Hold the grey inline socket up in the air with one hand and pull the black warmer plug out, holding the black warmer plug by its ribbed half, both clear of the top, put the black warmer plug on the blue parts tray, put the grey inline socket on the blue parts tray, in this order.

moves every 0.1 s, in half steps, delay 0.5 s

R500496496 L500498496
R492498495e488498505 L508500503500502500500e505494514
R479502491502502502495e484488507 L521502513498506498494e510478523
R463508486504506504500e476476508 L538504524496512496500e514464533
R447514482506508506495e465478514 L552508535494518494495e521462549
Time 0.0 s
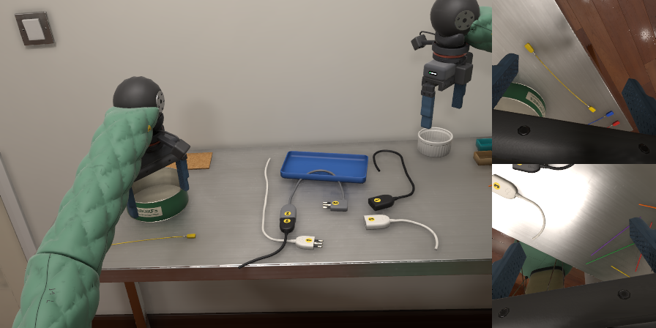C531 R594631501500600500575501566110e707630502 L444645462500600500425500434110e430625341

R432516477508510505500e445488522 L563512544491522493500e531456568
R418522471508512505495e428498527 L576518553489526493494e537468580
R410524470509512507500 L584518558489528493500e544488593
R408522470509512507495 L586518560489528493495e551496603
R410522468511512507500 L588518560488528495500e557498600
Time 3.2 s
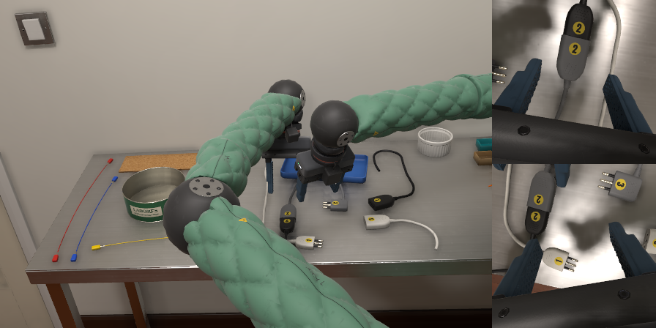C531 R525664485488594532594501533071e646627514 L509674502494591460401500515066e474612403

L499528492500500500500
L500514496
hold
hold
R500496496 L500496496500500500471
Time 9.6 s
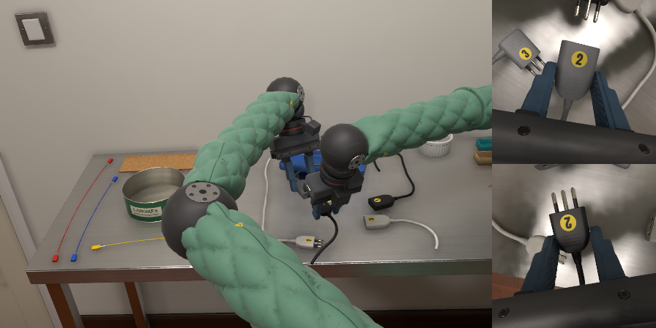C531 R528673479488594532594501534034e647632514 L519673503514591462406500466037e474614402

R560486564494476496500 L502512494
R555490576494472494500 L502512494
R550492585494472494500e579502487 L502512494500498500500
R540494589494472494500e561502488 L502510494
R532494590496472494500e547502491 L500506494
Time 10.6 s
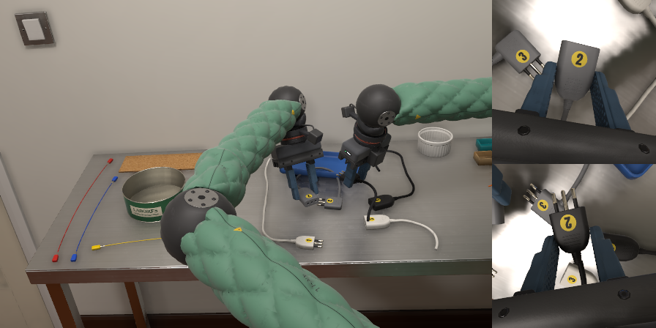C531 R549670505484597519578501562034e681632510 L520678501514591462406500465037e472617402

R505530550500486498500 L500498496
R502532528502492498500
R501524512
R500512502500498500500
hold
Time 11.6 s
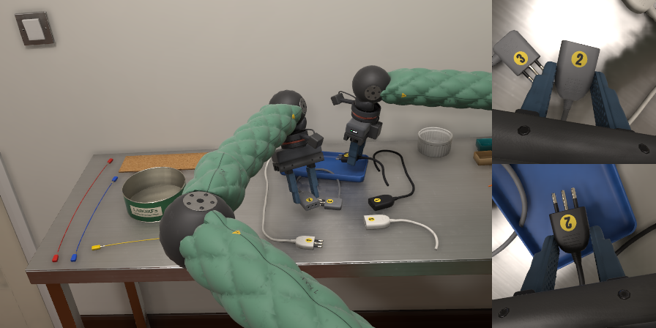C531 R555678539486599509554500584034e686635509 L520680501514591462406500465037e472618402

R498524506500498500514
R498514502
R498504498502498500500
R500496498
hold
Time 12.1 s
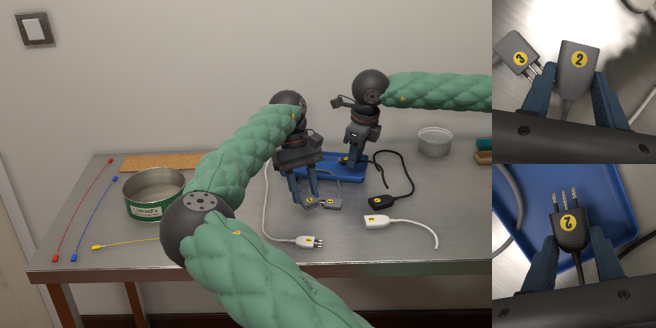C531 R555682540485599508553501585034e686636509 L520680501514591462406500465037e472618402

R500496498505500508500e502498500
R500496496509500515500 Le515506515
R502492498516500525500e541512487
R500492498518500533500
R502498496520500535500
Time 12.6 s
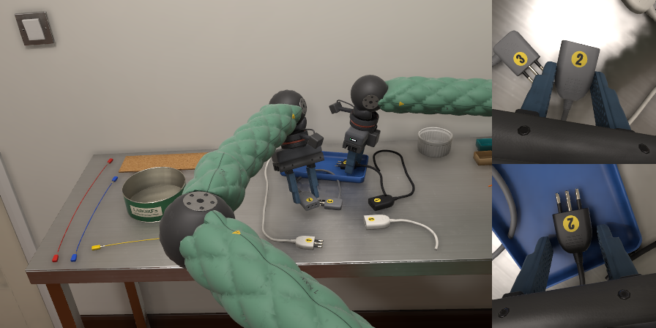C531 R555685541485599509552500586048e686638509 L520680501514591462406500465037e472618402

R500496498520500533500
R500504498514500525500
R498508498507500514500 L500496498
R500508496504500506500
R500500496
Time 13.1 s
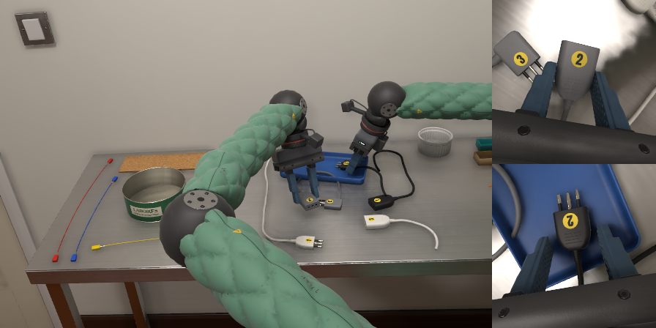C531 R555684541467592520552500585048e695638506 L520680501514591462406500465037e472617402

hold
hold
R500502498 L508496501502488500500
R500504498 L516496505502476500500
L529496510500462500500
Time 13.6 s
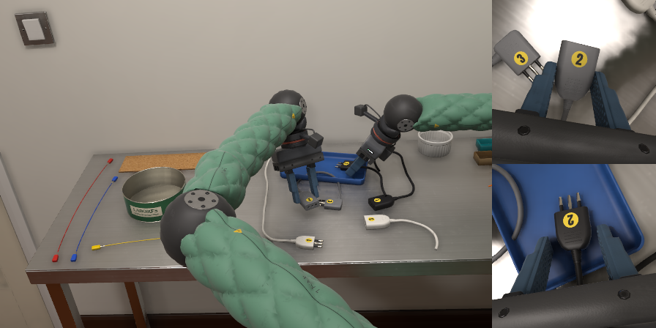C531 R555686541453584529552500585048e704641502 L520680501514591462406500465037e472617402

L537496514500452500500
L543494517502444500500
L544494521502440498500e504506504
L540496523502440498500
L534496528502438500500
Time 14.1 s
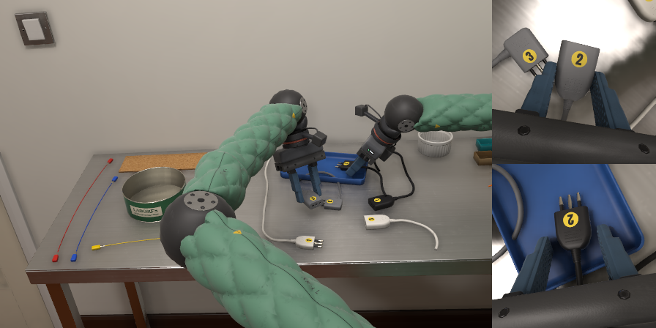C531 R555686541453583529552500585048e705641502 L523680502518592464411500455037e472618402

L530496530502438500500
L526496532502438500500
L520496535500440500500
L517496539502440500500
L513496539502438500500e511490507
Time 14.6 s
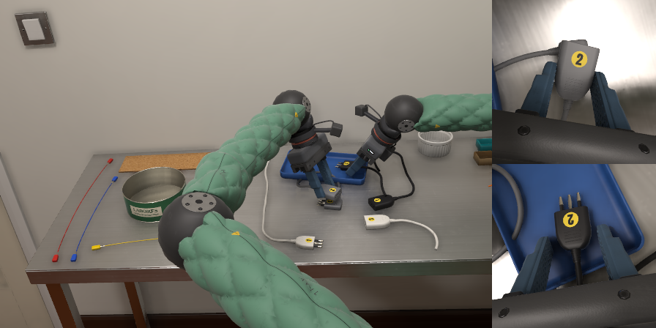C531 R555686541453583529552500585048e705641502 L534679508534591478446500416037e471618401

L509496538502438500500e513484509
L505496538502440500500e515486511
L501494540502440500500e519482513
L497496538500440500500e523478514
L494496536500440500500
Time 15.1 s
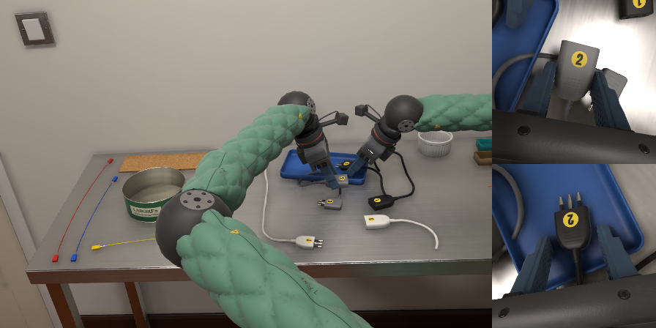C531 R555686541453583529552500585048e705641502 L540679518540592500500500400037e471616400

L492494537500438502500
L490496535500440502500
L490496535500438502500
L486496531498438502500
L486494527498440502500e558462530
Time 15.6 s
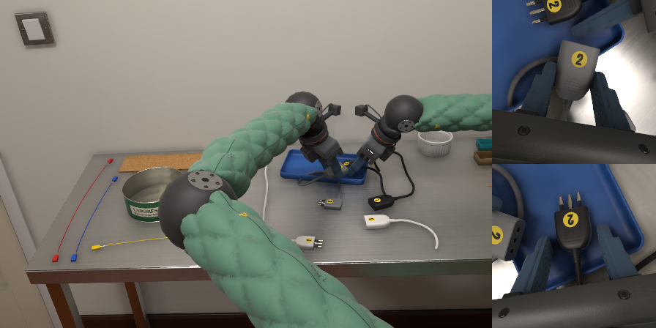C531 R555686541453583529552500585048e705641502 L540679529535591521553500415037e473608401

L482494525498438502500
L482494523496438502500
L479496519496440502500
L475496518496438500500
L475496514496438500500e552510533
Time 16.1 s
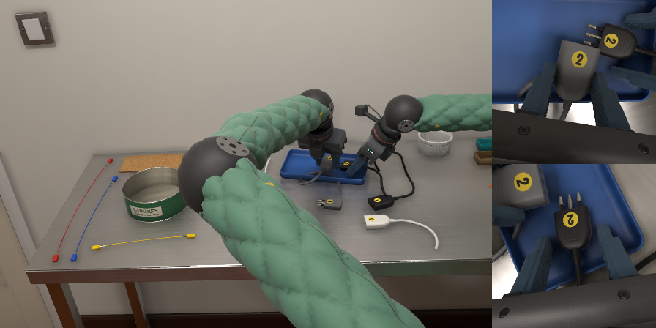C531 R555686541453583529552500585048e705641502 L538679539517592535590499456037e482597404

L473496512496438500500e540530533
L470496508498438500500e524546532
L470496504498436498500e524546532
L472496500498438498500e522550531
L474496498498440500500e528546530
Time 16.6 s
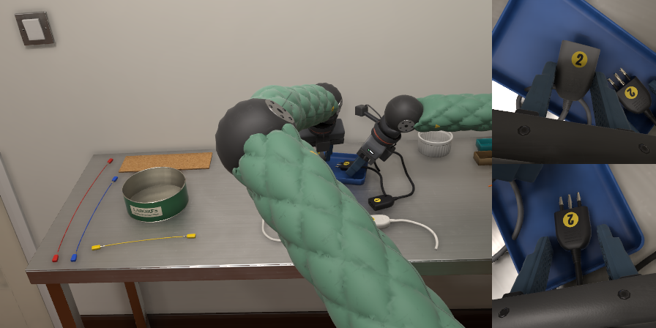C531 R555686541453583529552500585048e705641502 L532679545496593536599499511038e496586409

L474498494498438500500e526552530
L473496490498438498500e524552530
L473498488498438498500e528548528
L477496486500438498500e532540528
L481498483500438500500e526554528
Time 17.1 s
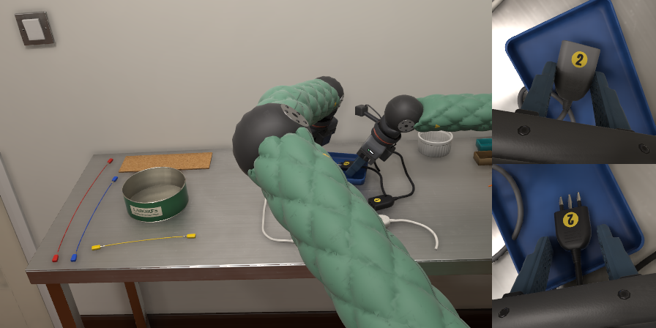C531 R555686541453583529552500585048e705641502 L524679548479594527578499563038e502590414

L483496481500440500500e522556527
L485498481498444498500e530548524
L487496483498454498500
L493498486500464498500
R500500498 L499498492500484498500
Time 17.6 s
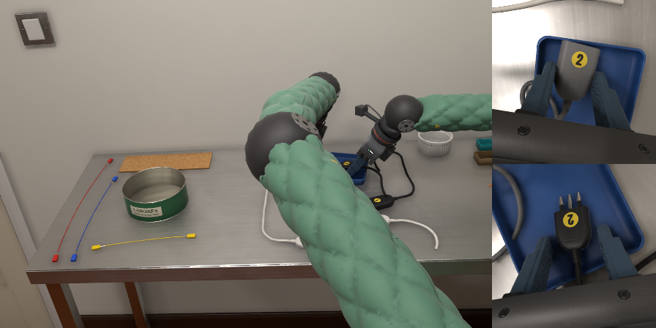C531 R555686541453583529552500585048e705641502 L517679546469594512533499595038e506596418

R502496496 L504496498500504498500
R504486496 L510496503500524498500
R508474493 L517496507500540498500
R507464491500500500500 L521496511500550496500
R509462491 L525496512500556494500
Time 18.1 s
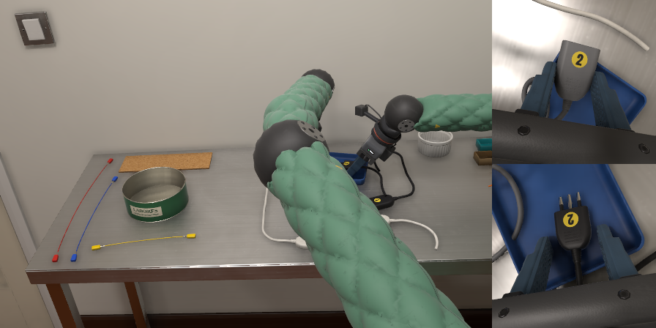C531 R555686541453583529552500585048e705641502 L514679543467595498492499600038e508601420

R511464489 L525496512498560494500
R515464485498500498503 L525498510498560496500
R519462481498500494500 L525498508500560496500
R524460474497500492507 L526498504498562496500
R530462466495500490500 L526498500498560496500
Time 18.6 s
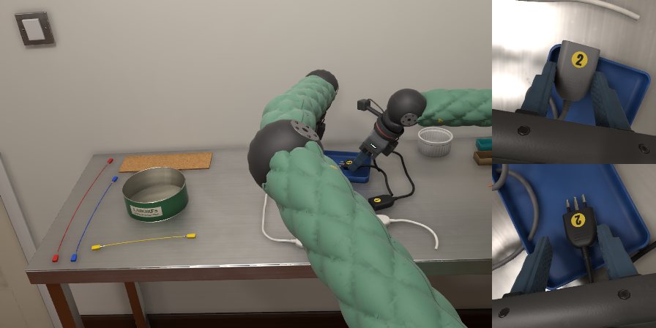C531 R556681540453584528552500585048e706640502 L518679545470595507523500597038e506600419

R535464462493500490504 L530500496496560496500
R539462459491500489500e510482495 L530500494496560496500
R539462457491500487504 L530502494496560496500
R539462457493500486500 L526502494496556496500
R537468457493500486500 L522506495496548498500
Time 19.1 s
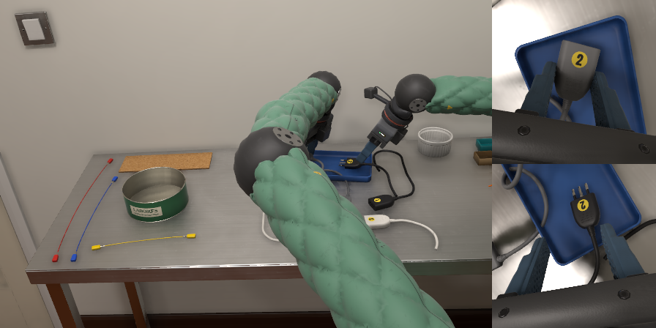C531 R562672535456586527552500585055e709637501 L525679548481596519571500570038e501602417

R532470466493500488500 L514512495498530500500
R524476472495500492500 L508514495498514500500
R513486483498500496500 L502508496
R503492492498500498503 L502502496
hold
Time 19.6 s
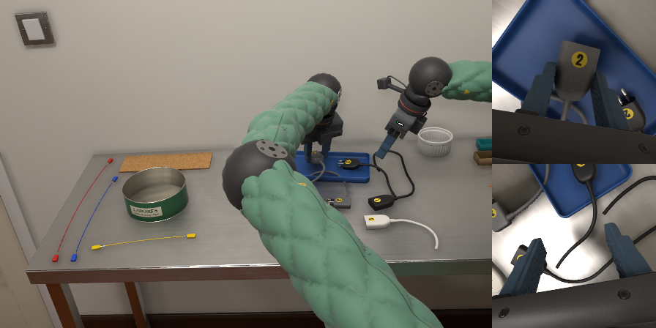C531 R572663525466592521552500585063e713632499 L532681548495598521597500524038e496606416

hold
hold
hold
hold
hold
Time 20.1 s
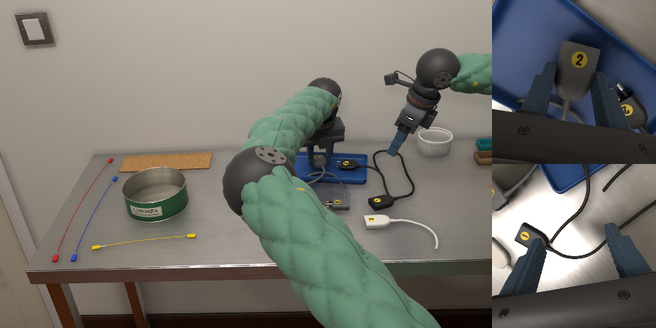C531 R576659520470594518552501585063e715631498 L534684547497598520599500514038e496609416

hold
hold
hold
hold
hold
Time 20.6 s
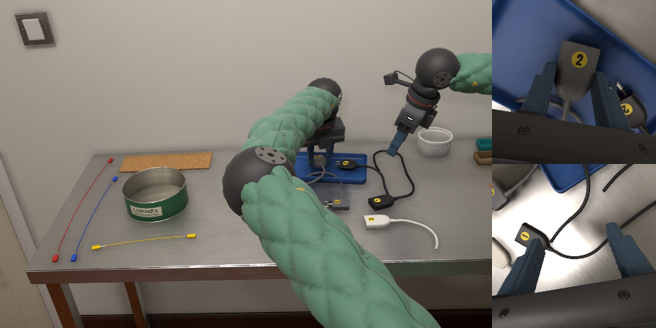C531 R576659520470594518552501585066e715631498 L534684547497598520599500514038e496609416

hold
hold
hold
hold
hold
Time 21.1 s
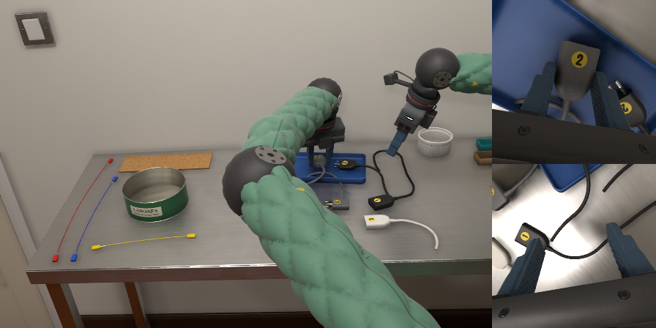C531 R576659520470594518552501585066e715631498 L534684547497598520599500514038e496609416

hold
L500496498500500500511
hold
hold
hold
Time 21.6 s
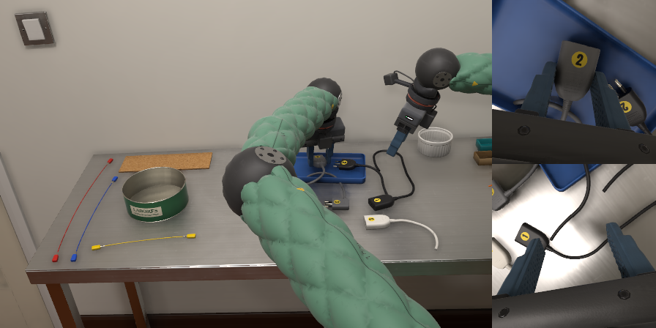C531 R576659520470594518552501585066e715631498 L534684547497598520599500514038e496609416

L500488496
L500474496
L497456490
L495438480500500500503
L490424465502500500509
L484418447
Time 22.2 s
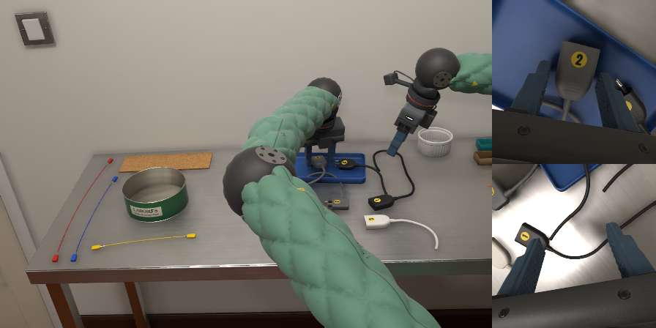C531 R576659520470594518552501585066e715631498 L534684548497598520599500514049e496609416

L482418439500500500506e468452466
L484430443
L489448455
L490462467
R500498498 L495478480
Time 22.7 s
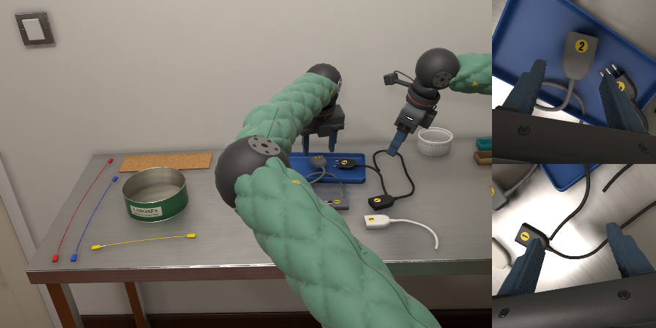C531 R576659520470594518552501585066e715631498 L533672544497598521599500514058e492602413

L497486490
hold
hold
hold
hold
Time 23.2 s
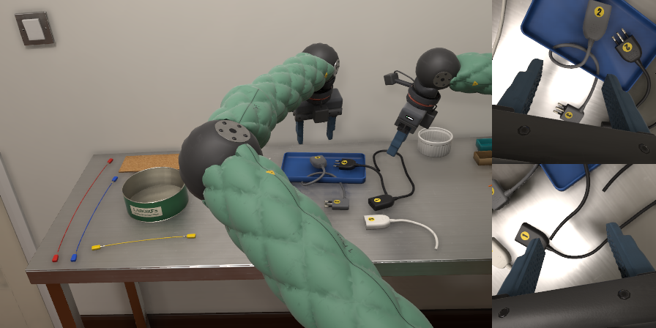C531 R576659520470594518552501585066e715631498 L529656532497598521599500514064e483589402

hold
hold
hold
hold
hold
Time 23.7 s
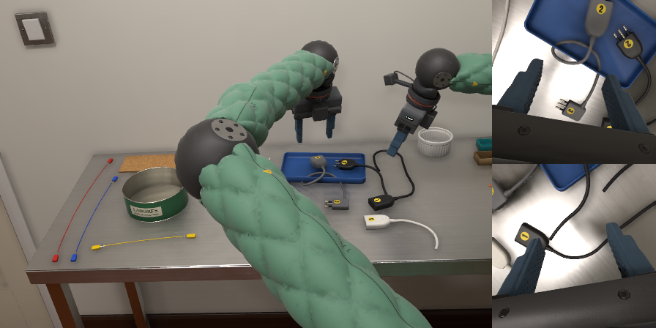C531 R576660520470594518552501585066e715631498 L529655531497598521599500514064e482589402

hold
hold
hold
hold
hold
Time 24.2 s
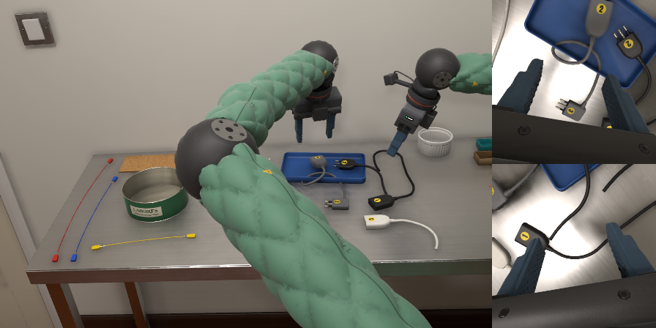C531 R576660520470594518552501585066e715631498 L529655531497598521599500514064e482589402

done
